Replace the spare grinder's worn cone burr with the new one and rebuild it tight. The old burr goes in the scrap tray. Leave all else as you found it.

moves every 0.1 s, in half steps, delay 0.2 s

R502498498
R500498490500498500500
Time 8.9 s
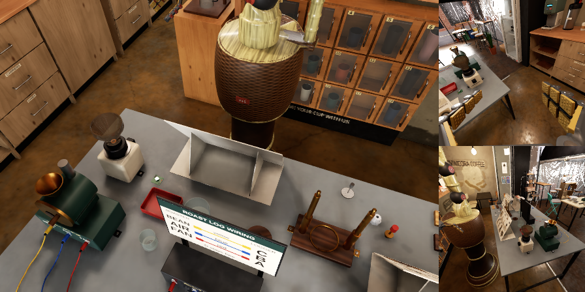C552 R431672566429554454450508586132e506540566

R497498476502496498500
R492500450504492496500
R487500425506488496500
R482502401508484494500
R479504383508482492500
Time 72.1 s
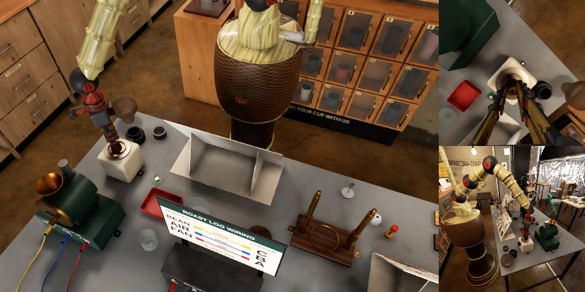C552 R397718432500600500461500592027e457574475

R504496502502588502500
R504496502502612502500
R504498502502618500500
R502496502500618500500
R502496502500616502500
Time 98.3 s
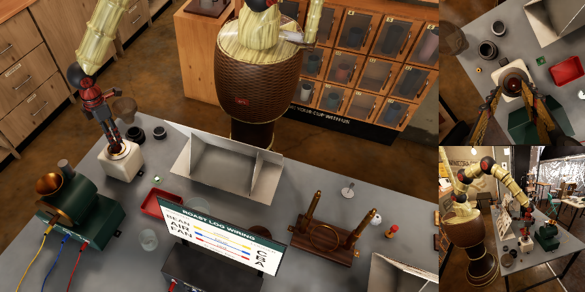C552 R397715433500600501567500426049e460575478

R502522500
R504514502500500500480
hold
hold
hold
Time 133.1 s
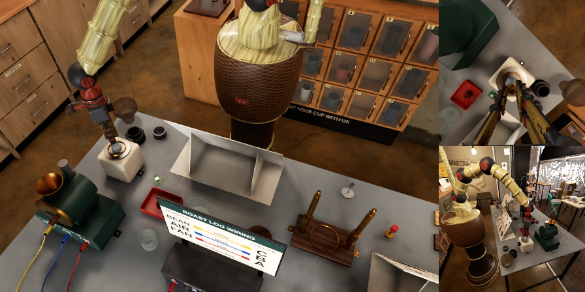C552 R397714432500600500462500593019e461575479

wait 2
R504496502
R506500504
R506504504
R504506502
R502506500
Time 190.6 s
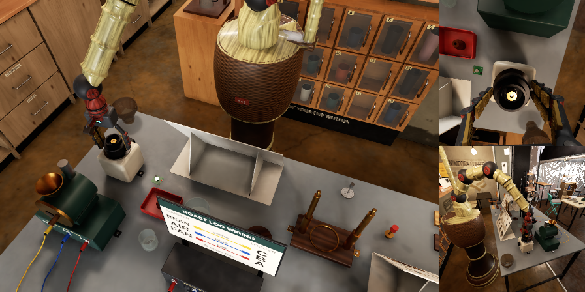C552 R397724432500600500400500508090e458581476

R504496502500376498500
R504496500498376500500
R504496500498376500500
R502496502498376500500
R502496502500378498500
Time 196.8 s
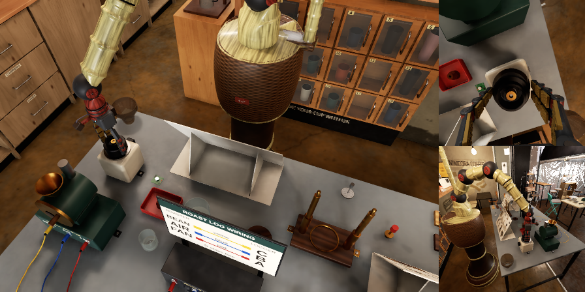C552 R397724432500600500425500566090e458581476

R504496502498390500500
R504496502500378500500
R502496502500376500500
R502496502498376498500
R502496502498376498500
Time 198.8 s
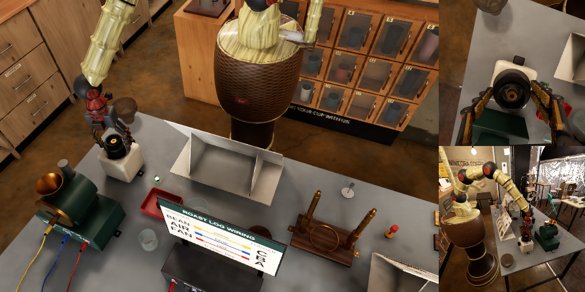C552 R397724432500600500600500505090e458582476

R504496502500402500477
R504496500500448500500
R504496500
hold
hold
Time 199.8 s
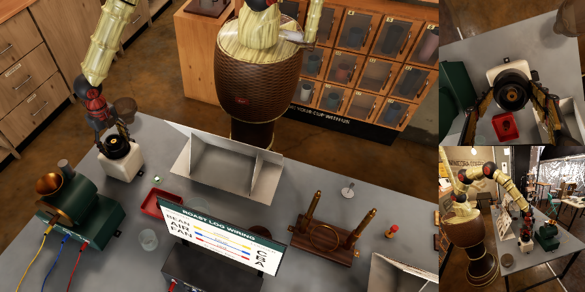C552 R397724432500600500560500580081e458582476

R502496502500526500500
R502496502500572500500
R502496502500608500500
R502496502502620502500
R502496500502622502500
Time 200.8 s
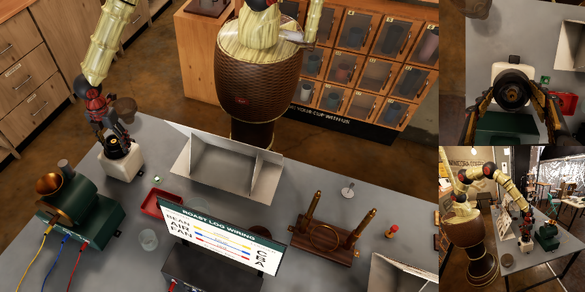C552 R397724432500600500594500465080e458582476

R502496502504622502500
R502496502504622502500
R502496502504622502500
R502496502506622500500
R502496502506614500500
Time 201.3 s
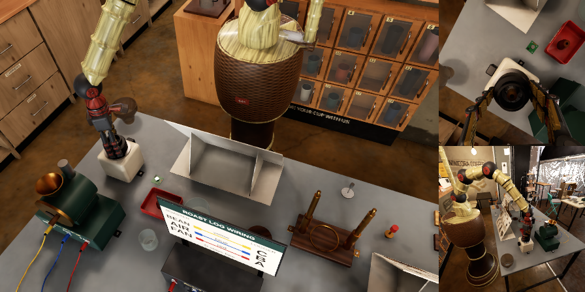C552 R397724432500600498514498401080e458582477

R502496502506602500500
R502496502506586498500
R502496502504570498500
R502496502504554496500
R502496502504542496500
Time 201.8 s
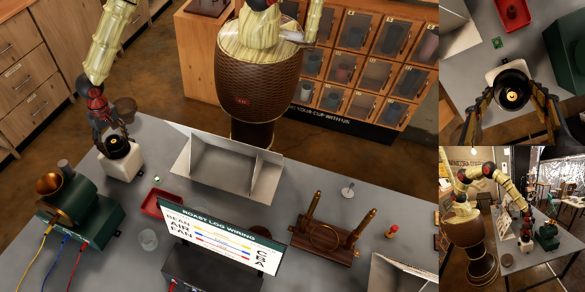C552 R397724432498600498428498431080e459581477

R502496502504534496500
R502496502502530496500
R502496502502528496500
R502496502502528496500
R502496502502524496500
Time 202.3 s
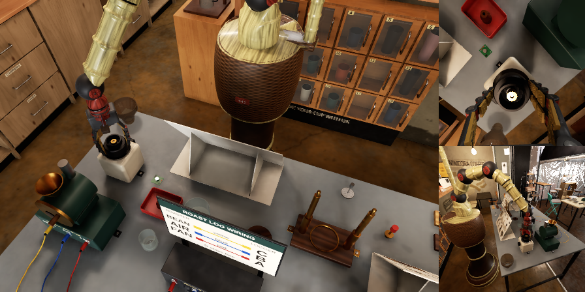C552 R397724432498600499408498460080e459581477

hold
hold
hold
R502496502500508496519
Re490504490
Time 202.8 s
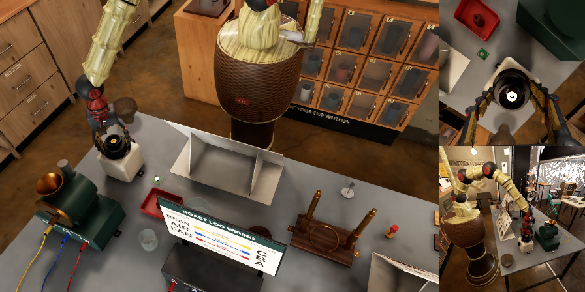C552 R397724432498600500405498470080e459581476

R502494500500504498500
hold
hold
hold
hold
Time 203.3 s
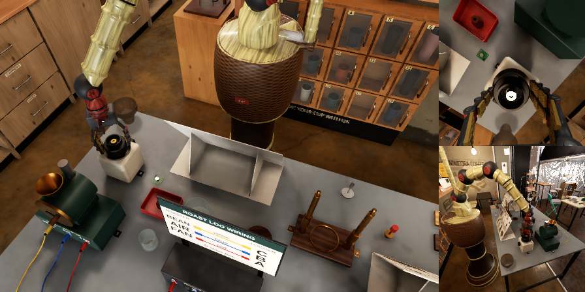C552 R397724432499600500404499473088e458581476

hold
hold
hold
R502486502
R502474502
R502454502
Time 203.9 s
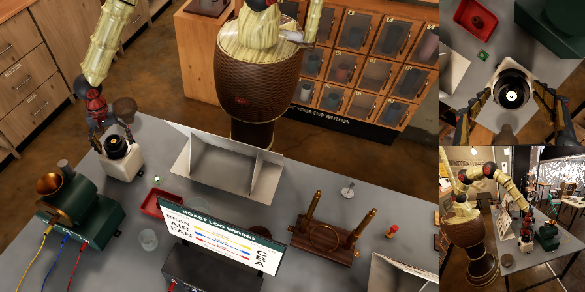C552 R397724432500600500404500473099e458581476

R504440508498502502500
R501434522496510504500
R502440544492518504532
R499458572486530505500
R498474596482542509500
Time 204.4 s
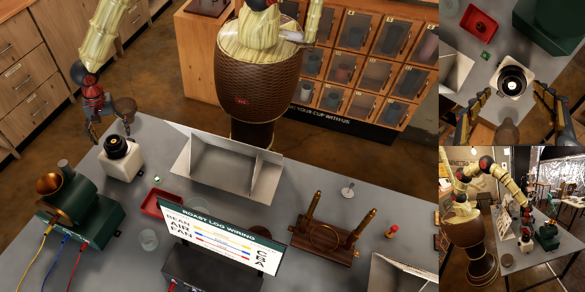C552 R397712435498600498403498478099e461573480

R499492614480550509500
R499498620475552511500
R499510618473554511500
R499520612475552511500
R499532602478548509500
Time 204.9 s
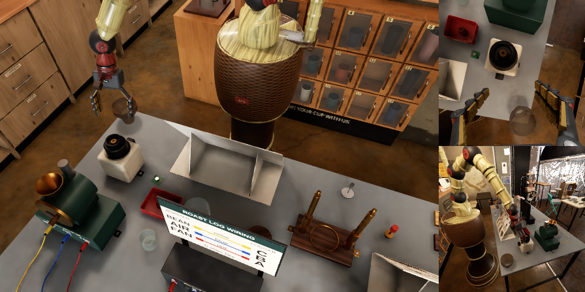C552 R396709461486597482402489518111e466561498

R498538592478544509500
R500544584478542509500
R500546582478542509500
R500548580478542509500
R499548576478540509500e526566545
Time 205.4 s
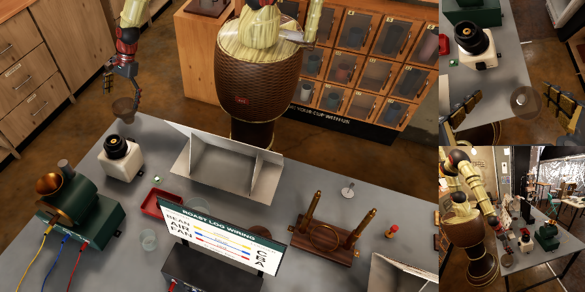C552 R395718485470591471418491557131e472567516

R499546568478536509500
R498538552482530507500
R498524534488520507500e515540519
R499508516494510506500
hold
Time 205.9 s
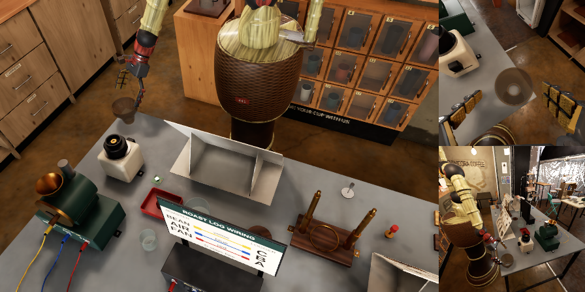C552 R394731503455583467440499580131e480584528

hold
hold
hold
hold
R500500498
R498506496e484508497
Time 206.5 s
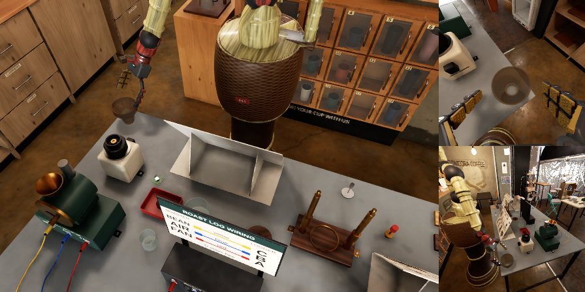C552 R394732504453582467442500581131e481586529

R494514494
R488520491500498500500
R487530487
R483532485
R485530487500498500500
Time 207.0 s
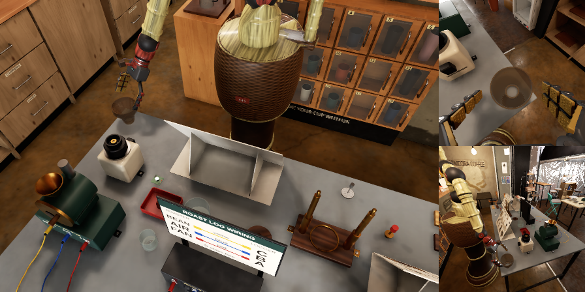C552 R392736502454582466441500581131e478589528

R488524489
R492516494
R496508496
R500502498
hold
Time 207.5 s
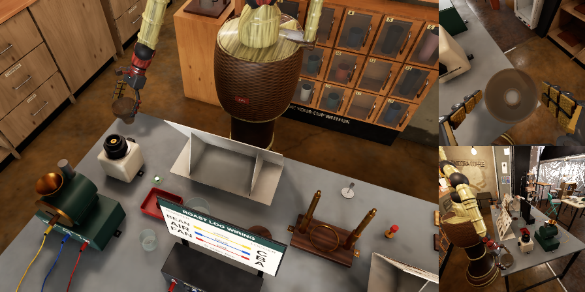C552 R388743499454582466440500580131e472596526

hold
R502496502500500500472
hold
hold
hold
hold
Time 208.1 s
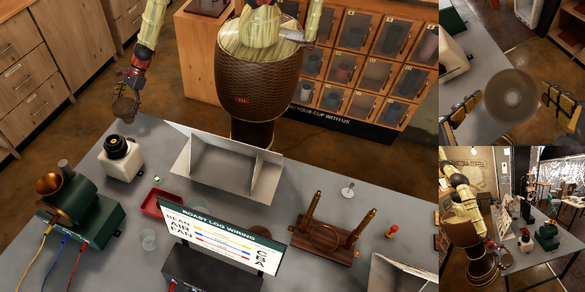C552 R388743499454582466440500580131e472597526

hold
hold
hold
hold
hold
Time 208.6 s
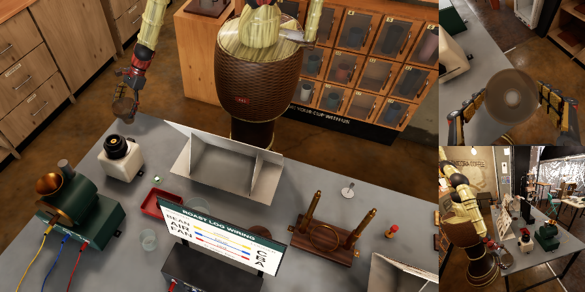C552 R388743499454582466440500580108e472597526

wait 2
R502488500
R502478500
R502456500
R504436498
R502410492498498500500
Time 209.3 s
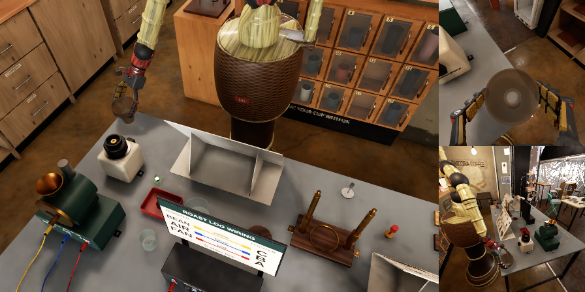C552 R388742499454582466440500580108e473595526

R505396486500496500500
R505390472500494500500
R508392456500490500500
R509400434498486498500
R512408418498484498500
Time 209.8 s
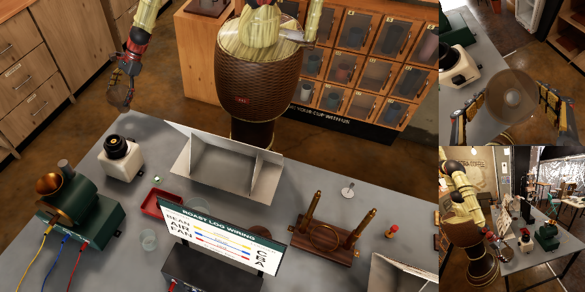C552 R388721496454582465439499579108e478577525

R514420407500482498500
R516426401500480500500
R519436393498478500500
R519450389498478500500
R519468383498478498500
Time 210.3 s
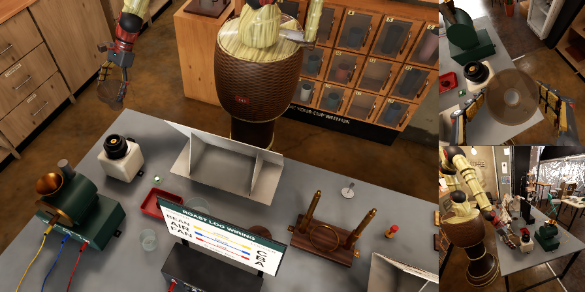C552 R391699475459582460429499571108e481560518

R519482381498478498500
R519494385498480500500
R519500395498482500500
R516504417498486500500
R513506441498490502500
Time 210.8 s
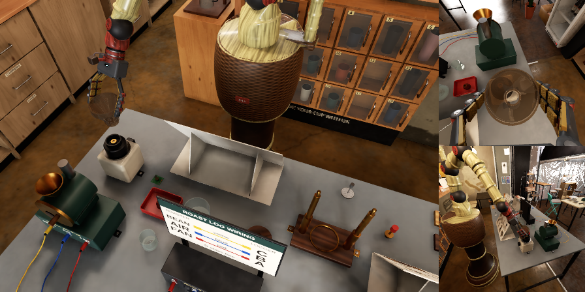C552 R395692446468582453418500557108e479556506

R509508468498494502500
R505506488
hold
R502500502
hold
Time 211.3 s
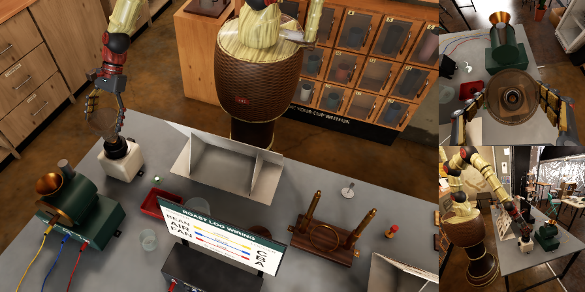C552 R397695432471582450413500550108e476559499

hold
hold
R506496500
R508498502
R508502502
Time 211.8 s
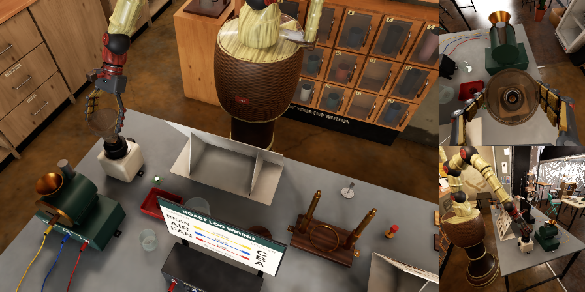C552 R397695432471582450413500550108e476560499

R506506502
R504510500
R502510500
R502508502
R504508502
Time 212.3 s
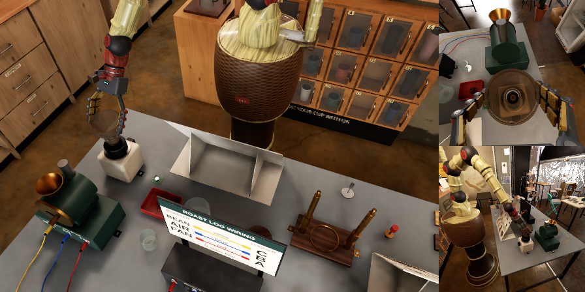C552 R397698432471582450413500550108e476561499

R504508502
R504508502
R504508502
R504508500
R504496502
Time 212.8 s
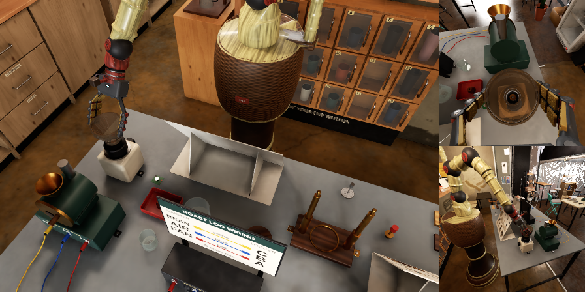C552 R397701432471582450413500550108e475563498

hold
hold
hold
hold
hold
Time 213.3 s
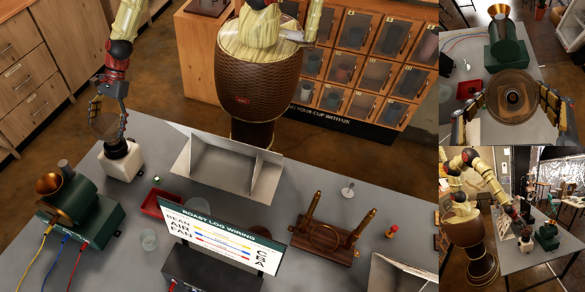C552 R397701432471582450413500550108e475564498

R504496500500500500524
hold
hold
hold
hold
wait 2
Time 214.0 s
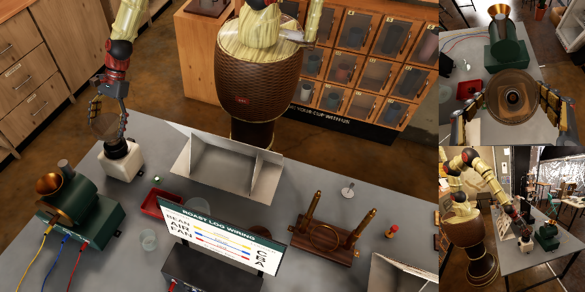C552 R397701432471582450413500550111e475564498

hold
hold
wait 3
R506488508
R509476514
R517454527500502500500
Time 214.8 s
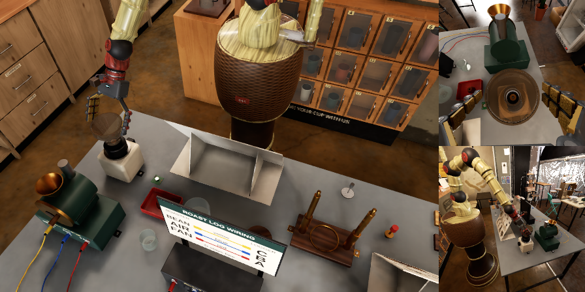C552 R397701432471582450413500550132e475564498

R524440537
R526422545500504500500
R530418551500504500500
R528418547500504500500
R526432541502504498500
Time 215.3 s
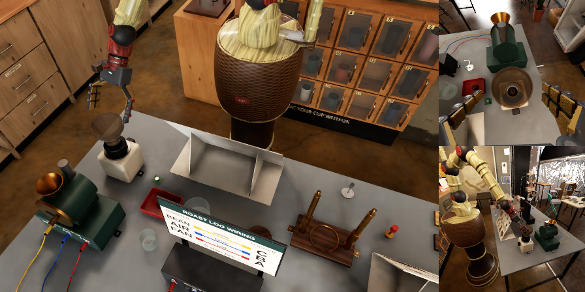C552 R401690439470582451414500551132e482554504

R517450529
R511468519500502498500
R508484510
R506492506
hold
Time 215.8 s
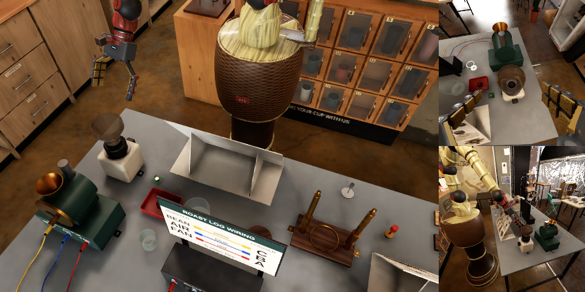C552 R406675448469582452416500554132e492542511

hold
hold
hold
hold
hold
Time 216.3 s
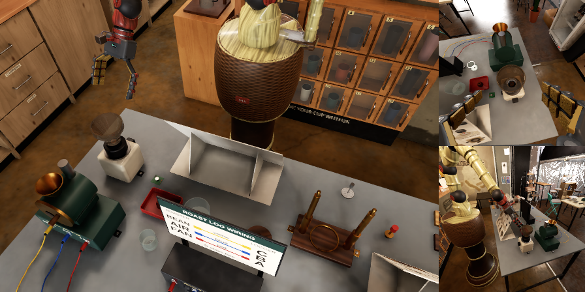C552 R406674448469582451416500554132e493542511

hold
hold
hold
hold
hold
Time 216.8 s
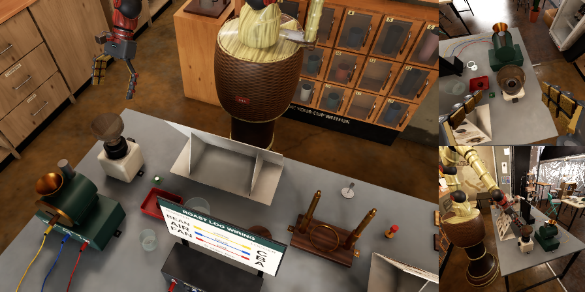C552 R406674448469582452416500554132e493542512

done
